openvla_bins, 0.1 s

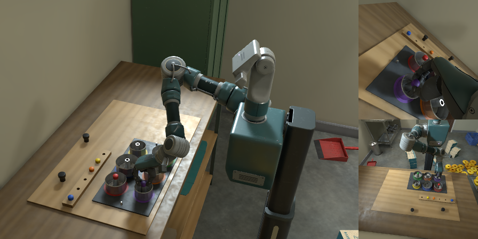R -135 237 1487, -11 82 57, -96 -23 15, 11, tips 14 32 124, 24 59 126, 6 58 124, -10 43 56, -22 42 51. Base. Camera 1135, 4 -82 -58

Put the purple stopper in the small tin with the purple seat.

128 129 129 128 128 128 0 128 129 127 128 128 128 128 128 128 128 128 128 128 128 128 128 128 128
